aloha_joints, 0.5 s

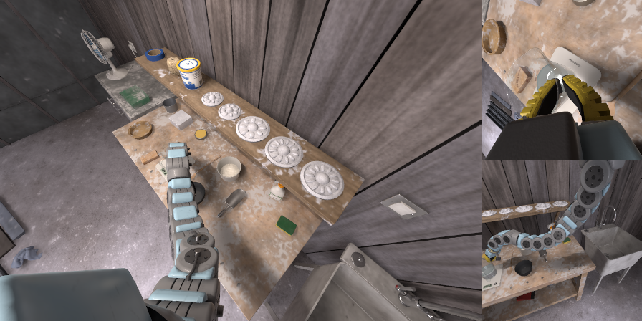R joints -63 12 -16 16 -14 -22 14, 145 728 1021, -7 59 -81, 87 -35 -33, 3. Torso joints 490. Base. Camera 249 63 1826, 22 48 -85, 91 -41 0
[-1.100, 0.204, -0.283, 0.272, -0.247, -0.389, 0.240, 0.03, 0.490, 0.000, 0.000, 0.000]

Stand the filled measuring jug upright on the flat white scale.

[-1.105, 0.206, -0.281, 0.268, -0.254, -0.386, 0.247, 0.48, 0.490, 0.000, 0.000, 0.000]
